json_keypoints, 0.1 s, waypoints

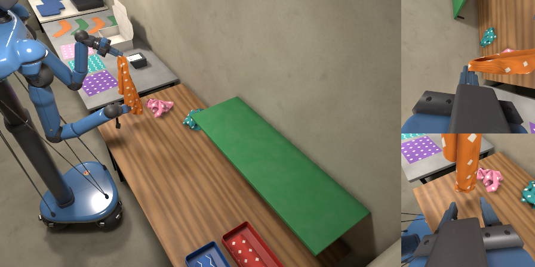R 430 -143 215, 47 64 -61, 87 -44 21, 55. L 512 16 480, 75 -46 -49, -42 24 -87, 2. Base. Camera 126 -1480 1348, 38 59 -72, 85 -52 2
{"right": {"points": [374.1, -219.9, 288.2, 397.3, -126.4, 207.4, 462.9, -159.2, 223.1]}, "left": {"points": [423.0, 71.0, 538.0, 507.8, 18.9, 470.1, 517.1, 13.7, 489.2]}, "base": [0.0, 0.0, 0.000]}

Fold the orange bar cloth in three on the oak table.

{"right": {"points": [361.0, -227.9, 265.2, 390.6, -118.1, 211.6, 454.2, -157.1, 219.4]}, "left": {"points": [427.7, 86.9, 542.2, 505.2, 20.6, 478.1, 512.2, 14.7, 495.9]}, "base": [0.1, -0.7, 0.000]}
